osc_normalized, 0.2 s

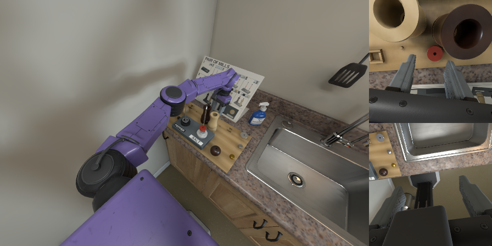R 553 -199 487, 0 0 -100, 0 -100 0, 94. L 651 266 88, -14 4 -99, 28 96 0, 49. Base. Head 41 49. Camera 110 51 603, 50 43 -75, 66 -75 0

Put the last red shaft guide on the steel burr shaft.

[0.000, 0.000, 0.000, 0.000, 0.000, 0.000, -1.00, -0.010, 0.023, -0.045, 0.006, -0.007, 0.042, -0.04, 0.000, 0.000, 0.000, 0.000, 0.000]
